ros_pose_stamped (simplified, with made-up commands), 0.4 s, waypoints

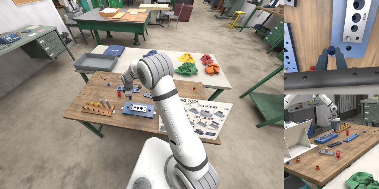R 392 482 105, 0 0 -100, -92 -40 0, 17. Base. Camera -8 182 766, 56 26 -79, 42 -91 0
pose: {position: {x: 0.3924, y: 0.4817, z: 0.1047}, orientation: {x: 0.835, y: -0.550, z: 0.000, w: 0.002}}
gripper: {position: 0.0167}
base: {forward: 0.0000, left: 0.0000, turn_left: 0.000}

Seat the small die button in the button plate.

pose: {position: {x: 0.3502, y: 0.4204, z: 0.0963}, orientation: {x: 0.865, y: -0.502, z: 0.001, w: 0.006}}
gripper: {position: 0.0014}
